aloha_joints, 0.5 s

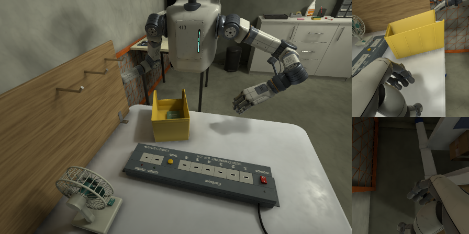R joints -31 15 40 94 -59 28 -62, 344 -498 774, 80 -48 36, 55 36 -75, 50, tips 15 15 124, 21 79 125, 4 81 125, -12 80 122, -28 82 109. L joints -19 67 17 105 115 -81 -49, 295 274 827, -26 -27 -93, -50 86 -11, 41, tips 15 -19 124, 21 -75 125, 4 -76 125, -13 -76 122, -27 -78 109. Torso joints 488. Camera 959 167 1259, -75 -22 -62, -25 97 -3
[-0.339, 1.176, 0.300, 1.830, 2.002, -1.406, -0.860, 0.43, 0.015, -0.019, 0.124, 0.021, -0.075, 0.125, 0.004, -0.076, 0.125, -0.013, -0.076, 0.122, -0.027, -0.078, 0.109, -0.535, 0.260, 0.698, 1.636, -1.031, 0.481, -1.076, 0.52, 0.015, 0.015, 0.124, 0.021, 0.079, 0.125, 0.004, 0.081, 0.125, -0.012, 0.080, 0.122, -0.028, 0.082, 0.109, 0.488]

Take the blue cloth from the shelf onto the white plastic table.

[-0.710, 0.922, 0.714, 1.861, 1.945, -1.642, -1.095, 0.43, 0.015, -0.019, 0.124, 0.021, -0.075, 0.125, 0.004, -0.076, 0.125, -0.013, -0.076, 0.122, -0.027, -0.078, 0.109, -0.678, 0.312, 0.568, 1.660, -0.976, 0.319, -0.723, 0.42, 0.015, 0.024, 0.124, 0.021, 0.075, 0.125, 0.004, 0.078, 0.125, -0.012, 0.077, 0.122, -0.028, 0.079, 0.109, 0.488]
